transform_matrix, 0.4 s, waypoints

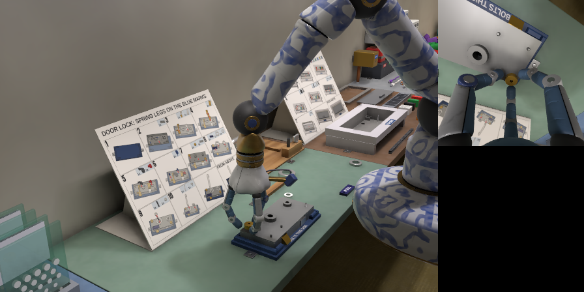R 427 238 871, 1 0 -100, 26 97 0, 30, tips 0 -23 146, 20 12 146, -20 12 146. Base. Camera 71 1113 1426, 41 -84 -36, -90 -43 -2
matrix: -0.966 0.258 0.006 0.427 0.258 0.966 0.003 0.238 -0.005 0.005 -1.000 0.871; gripper: 0.030; thumb: 0.000 -0.023 0.146; index: 0.020 0.012 0.146; middle: -0.020 0.012 0.146
base: 0.000 0.000 0.000

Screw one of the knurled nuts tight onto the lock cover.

matrix: -0.827 -0.563 0.006 0.427 -0.563 0.827 0.002 0.238 -0.006 -0.001 -1.000 0.871; gripper: 0.031
